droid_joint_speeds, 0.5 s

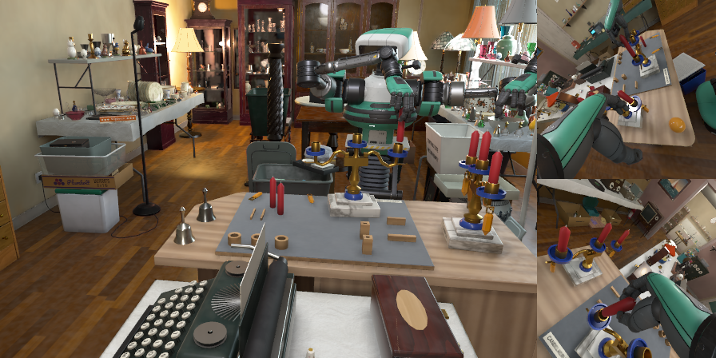R joints 111 20 -85 89 79 -76 46, 509 58 359, 3 -2 -100, 90 43 2, 14, tips 16 31 124, 23 62 125, 6 58 125, -10 43 56, -22 42 50. L joints 108 80 -77 85 117 -95 -44, 423 413 372, -2 3 -100, -53 85 4, 76, tips 15 -1 124, 24 -92 125, 6 -93 125, -10 -40 66, -21 -39 59. Torso joints 346. Base. Camera 1972 -55 609, -92 -22 -32, -23 97 0

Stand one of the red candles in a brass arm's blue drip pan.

[0.01, -0.02, -0.04, 0.03, -0.06, -0.02, 0.02, 1.00, 0.000, 0.000, 0.000, 0.000, 0.000, 0.000, 0.000, 0.000, 0.000, 0.000, 0.000, 0.000, 0.000, 0.000, 0.000, 0.00, 0.00, 0.00, 0.00, 0.00, 0.00, 0.00, 0.21, 0.000, 0.000, 0.000, 0.000, 0.000, 0.000, 0.000, 0.000, 0.000, 0.000, 0.000, 0.000, 0.000, 0.000, 0.000, 0.000, 0.000, 0.000, 0.000]
